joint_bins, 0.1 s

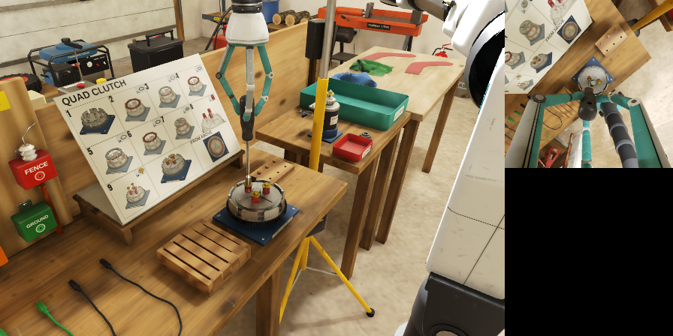R joints 101 51 -91 101 -79 95 37, 480 -179 267, -3 5 -100, -97 -24 2, 26, tips 0 -17 197, 9 14 198, -23 6 199. Torso joints 434. Base. Camera 59 414 591, 48 -69 -54, -82 -57 0

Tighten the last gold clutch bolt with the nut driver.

128 129 128 129 128 127 142 41 128 128 128 128 128 128 128 128 128 128 128 128 128
